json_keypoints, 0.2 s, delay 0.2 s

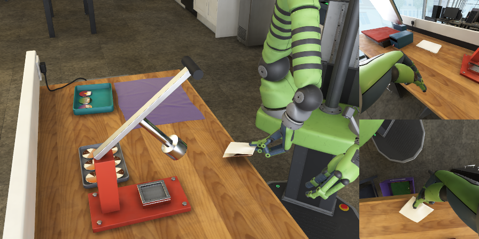R 434 -179 933, 10 -84 -53, -7 53 -85, 0, tips 16 34 146, 15 49 145, 6 34 81. L 662 30 1019, 5 -57 -82, -100 -9 0, 6, tips 17 -26 146, 15 -61 144, 6 -34 82. Camera 1420 60 1634, -76 -40 -52, -47 88 0
{"right": {"points": [422.1, -78.0, 996.3, 435.1, -184.3, 941.2, 433.8, -173.8, 924.2], "thumb": [16.5, 33.9, 145.8], "index": [14.6, 49.1, 145.1], "middle": [6.1, 33.9, 81.1]}, "left": {"points": [656.4, 98.7, 1116.9, 649.2, 29.0, 1018.6, 675.5, 31.3, 1018.6], "thumb": [16.7, -26.1, 146.5], "index": [14.9, -61.1, 143.9], "middle": [6.0, -33.9, 82.5]}}

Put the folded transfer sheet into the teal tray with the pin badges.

{"right": {"points": [424.0, -93.2, 1048.5, 437.0, -199.5, 993.4, 435.7, -189.0, 976.4], "thumb": [15.3, 45.1, 144.9], "index": [16.5, 36.9, 139.9], "middle": [7.1, 33.9, 77.1]}, "left": {"points": [656.3, 98.7, 1117.0, 649.6, 29.2, 1018.6, 675.1, 31.4, 1018.6], "thumb": [15.4, -20.1, 144.5], "index": [15.0, -60.8, 144.2], "middle": [6.0, -33.8, 82.3]}}
